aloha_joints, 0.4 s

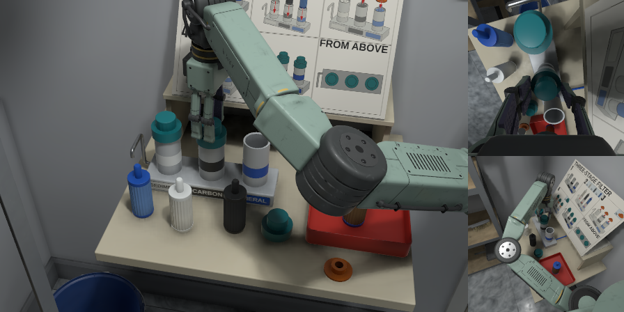R joints -51 110 75 87 71 105 140, 745 39 165, 0 0 -100, -3 -100 0, 55. Torso joints 557. Base. Camera 398 799 791, 28 -71 -65, -93 -38 1
[-0.890, 1.912, 1.308, 1.516, 1.235, 1.839, 2.450, 0.46, 0.557, 0.000, 0.000, 0.000]

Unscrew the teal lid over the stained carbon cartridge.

[-0.889, 1.912, 1.308, 1.519, 1.234, 1.839, 2.448, 0.03, 0.557, 0.000, 0.000, 0.000]
